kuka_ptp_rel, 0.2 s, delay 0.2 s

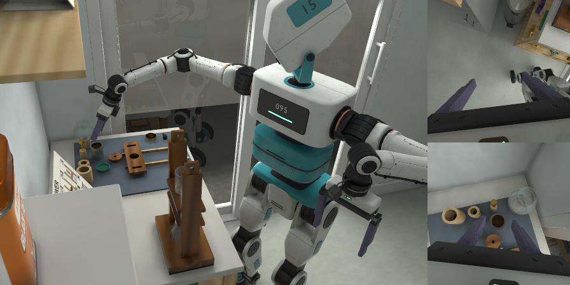R joints 93 84 -104 76 75 -62 -134, 462 -692 141, 28 -31 -91, -75 -67 0, 72. L joints 141 83 -124 124 -76 101 -139, 329 369 267, 0 0 -100, 0 -100 0, 128. Torso joints 386. Base. Camera 1129 647 1042, -60 -58 -54, -72 69 5

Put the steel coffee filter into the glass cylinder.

R: PTP_REL {A1 -0.12, A2 -0.07, A3 -0.09, A4 -0.10, A5 0.05, A6 0.19, A7 0.02}
L: PTP_REL {A1 -0.01, A2 -0.05, A3 -0.01, A4 -0.03, A5 0.01, A6 -0.02, A7 0.01}
